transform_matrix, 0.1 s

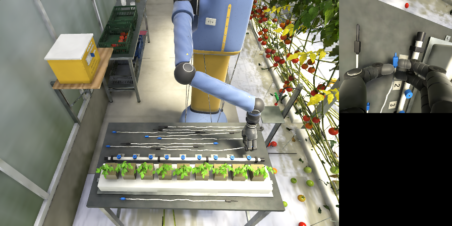R 728 263 834, 25 7 -96, 93 24 26, 4, tips 0 -15 158, 15 14 160, -15 9 160. Base. Camera 1507 -84 2056, -63 -13 -77, -15 99 -4
matrix: -0.254 0.934 0.253 0.728 0.967 0.243 0.073 0.263 0.007 0.263 -0.965 0.834; gripper: 0.004; thumb: 0.000 -0.015 0.158; index: 0.015 0.014 0.160; middle: -0.015 0.009 0.160
base: 0.000 0.000 0.000

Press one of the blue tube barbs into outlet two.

matrix: -0.386 0.871 0.303 0.729 0.922 0.365 0.126 0.260 -0.001 0.329 -0.944 0.848; gripper: 0.000; thumb: 0.000 -0.011 0.156; index: 0.015 0.011 0.159; middle: -0.015 0.008 0.159
